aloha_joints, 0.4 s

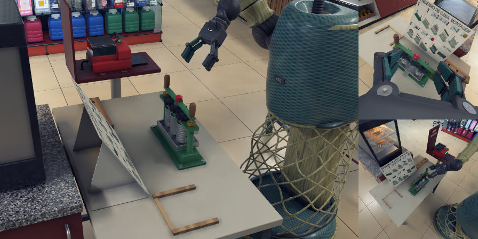R joints 154 35 51 137 77 50 91, 602 -41 325, 71 18 -68, 25 -97 1, 87. Torso joints 543. Base. Camera 1485 1158 969, -48 -71 -51, -84 54 4
[2.685, 0.607, 0.893, 2.386, 1.342, 0.869, 1.583, 0.78, 0.543, 0.000, 0.000, 0.000]

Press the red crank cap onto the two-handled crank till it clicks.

[2.690, 0.692, 0.995, 2.460, 1.402, 0.973, 1.560, 0.80, 0.543, 0.000, 0.000, 0.000]
